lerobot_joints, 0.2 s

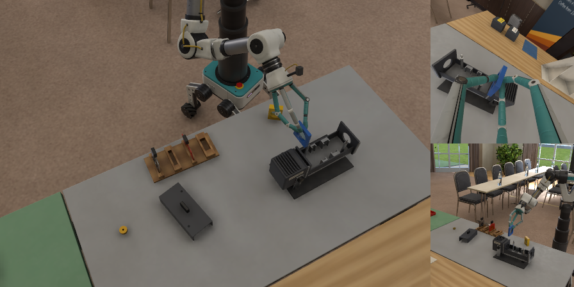R joints 16 31 -2 112 8 -75 119, 673 -476 229, 77 -27 -57, -32 -95 1, 5, tips 0 -17 199, 3 2 198, -6 3 197. Torso joints 425. Base. Camera 959 -1159 1291, -36 38 -85, 75 66 -3
{"j1.pos": 15.6, "j2.pos": 31.3, "j3.pos": -2.5, "j4.pos": 112.4, "j5.pos": 8.1, "j6.pos": -74.7, "j7.pos": 119.4, "grip.pos": 3, "thumb_x.pos": 0.0, "thumb_y.pos": -16.7, "thumb_z.pos": 198.6, "index_x.pos": 3.2, "index_y.pos": 2.2, "index_z.pos": 198.2, "middle_x.pos": -5.6, "middle_y.pos": 2.6, "middle_z.pos": 196.8, "t1.pos": 424.7, "forward.pos": 0.0, "left.pos": 0.0, "turn_left.pos": 0.0}

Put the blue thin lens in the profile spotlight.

{"j1.pos": 23.5, "j2.pos": 27.6, "j3.pos": -9.3, "j4.pos": 105.2, "j5.pos": 4.3, "j6.pos": -74.0, "j7.pos": 120.8, "grip.pos": 7, "thumb_x.pos": 0.0, "thumb_y.pos": 6.3, "thumb_z.pos": 190.5, "index_x.pos": -9.6, "index_y.pos": -19.8, "index_z.pos": 188.1, "middle_x.pos": 3.6, "middle_y.pos": -9.3, "middle_z.pos": 190.9, "t1.pos": 424.3, "forward.pos": 0.0, "left.pos": 0.0, "turn_left.pos": 0.0}
